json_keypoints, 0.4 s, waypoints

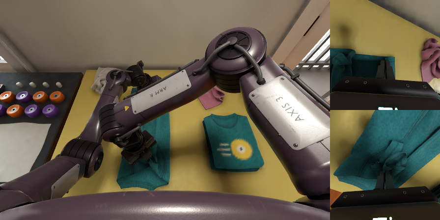R 317 71 810, 0 -18 -98, 71 -69 12, 3. L 657 34 803, 37 -39 -84, 0 -91 42, 3. Base. Head 0 56. Camera 127 2 1417, 55 0 -83, 0 -100 0
{"right": {"points": [316.7, 92.4, 928.3, 308.4, 79.4, 808.7, 325.0, 63.1, 811.7]}, "left": {"points": [611.8, 81.2, 904.0, 656.5, 23.9, 807.9, 656.5, 45.0, 798.1]}, "base": [0.0, 0.0, 0.000], "head": [0.000, 0.979]}

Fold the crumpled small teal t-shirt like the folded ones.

{"right": {"points": [317.2, 90.5, 927.6, 307.7, 78.5, 807.8, 326.1, 60.5, 811.0]}, "left": {"points": [612.6, 79.6, 902.6, 657.3, 23.8, 805.7, 657.2, 41.9, 797.3]}}
